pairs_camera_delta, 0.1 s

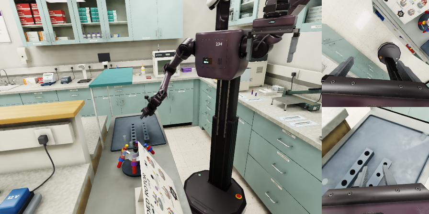R -137 77 1385, -50 57 65, 66 -24 71, 36. L 356 -164 581, 5 93 36, -72 -22 66, 110. Base. Camera 684, -5 -93 -36

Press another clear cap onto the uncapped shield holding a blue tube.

R: position x=+6 y=-14 z=+52 rotation rx=+1.9 ry=+5.6 rz=+1.8 | L: position x=+0 y=+0 z=+0 rotation rx=+0.1 ry=+0.0 rz=+0.0 | base forward=+0 left=+0 turn_left=+0.0
